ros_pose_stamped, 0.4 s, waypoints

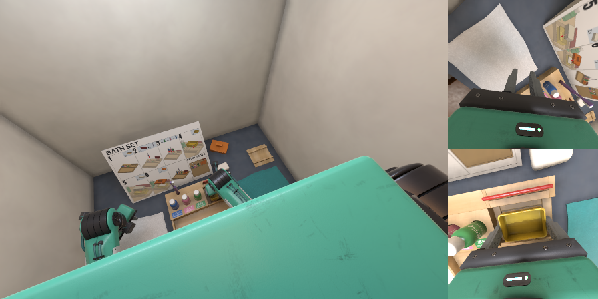R 414 -108 46, 17 1 -99, 3 -100 0, 91. L 375 255 158, 21 0 -98, 70 -69 15, 26. Base. Head -21 57. Camera 117 -25 888, 51 -20 -84, -36 -93 0
right_pose: {position: {x: 0.4141, y: -0.1080, z: 0.0458}, orientation: {x: -0.996, y: -0.014, z: -0.087, w: 0.002}}
right_gripper: {position: 0.0909}
left_pose: {position: {x: 0.3750, y: 0.2549, z: 0.1578}, orientation: {x: 0.916, y: 0.389, z: 0.095, w: 0.042}}
left_gripper: {position: 0.0259}
base: {forward: 0.0000, left: 0.0000, turn_left: 0.000}
head: {pan: -0.370, tilt: 0.994}

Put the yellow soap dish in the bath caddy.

right_pose: {position: {x: 0.4146, y: -0.1083, z: 0.0352}, orientation: {x: -0.996, y: -0.014, z: -0.087, w: 0.002}}
right_gripper: {position: 0.0809}
left_pose: {position: {x: 0.3750, y: 0.2550, z: 0.1577}, orientation: {x: 0.916, y: 0.389, z: 0.095, w: 0.042}}
